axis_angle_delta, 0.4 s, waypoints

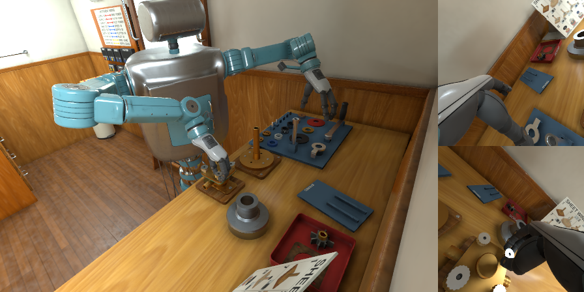R 438 -24 937, -1 0 -100, 97 24 -1, 15, tips 16 31 124, 24 61 124, 6 63 125. L 444 357 1052, 0 0 -100, -100 0 0, 96, tips 15 12 123, 24 -106 124, 6 -106 125. Base. Camera 959 -231 1397, -78 33 -54, 44 89 -9

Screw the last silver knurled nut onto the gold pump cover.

right position: 0.1 -0.2 0.0; rotation: -0.01 0.00 -1.00 51.6; gripper: 0.0; thumb: 0.3 2.8 -1.2; index: -0.3 -1.4 -0.5; middle: -0.1 -1.5 -0.7
left position: 0.0 0.0 0.0; thumb: 0.0 0.0 0.0; index: 0.0 0.1 0.0; middle: 0.0 0.0 0.0
base: 0.0 0.0 0.0
